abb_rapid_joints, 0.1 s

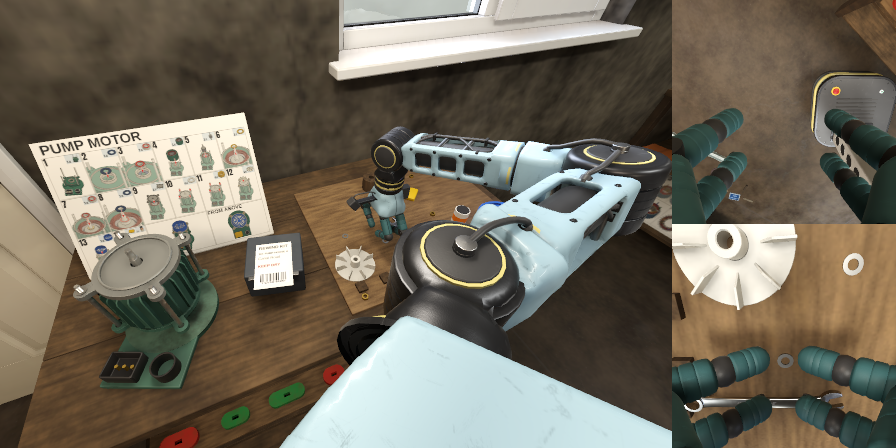R joints 90 126 -103 115 85 -78 30, 219 -554 54, 0 0 -100, 77 -64 0, 16, tips 18 -16 109, 19 16 109, -19 15 109, -19 -16 109. L joints 126 102 -99 128 -78 115 -60, 303 400 242, 0 0 -100, 0 -100 0, 56, tips 19 36 131, 19 -36 131, -19 -37 131, -19 36 131. Torso joints 619. Base. Head -62 45. Camera 89 -72 563, 33 -63 -70, -89 -47 0
T_ROB_R: MoveAbsJ [89.5,125.9,-103.1,115.1,84.6,-77.7,29.6], vmax, fine, tool0;
T_ROB_R: g_MoveTo 15.6;
T_ROB_R: Set_thumb [18.5,-15.9,109.2];
T_ROB_R: Set_index [18.6,16.0,109.3];
T_ROB_R: Set_middle [-18.6,15.3,109.2];
T_ROB_R: Set_ring [-18.6,-15.9,109.1];
T_ROB_L: MoveAbsJ [126.2,101.7,-98.9,128.0,-78.5,114.9,-60.4], vmax, fine, tool0;
T_ROB_L: g_MoveTo 56.3;
T_ROB_L: Set_thumb [18.8,36.0,131.0];
T_ROB_L: Set_index [18.6,-36.4,130.9];
T_ROB_L: Set_middle [-18.6,-36.5,130.9];
T_ROB_L: Set_ring [-18.6,36.3,131.0];
Set_torso [619.4];
Set_base [0.0,0.0,0.0];
Set_head [-62.3,44.8];

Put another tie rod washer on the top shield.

T_ROB_R: MoveAbsJ [89.5,125.4,-104.1,114.8,84.3,-76.8,29.9], vmax, fine, tool0;
T_ROB_R: g_MoveTo 15.5;
T_ROB_R: Set_index [18.6,15.5,109.2];
T_ROB_R: Set_middle [-18.6,15.9,109.4];
T_ROB_R: Set_ring [-18.6,-15.7,109.2];
T_ROB_L: g_MoveTo 56.2;
T_ROB_L: Set_thumb [18.8,36.2,131.0];
T_ROB_L: Set_index [18.6,-36.6,130.9];
T_ROB_L: Set_middle [-18.6,-36.7,130.9];
T_ROB_L: Set_ring [-18.6,36.1,131.0];
Set_base [0.0,-0.1,0.0];
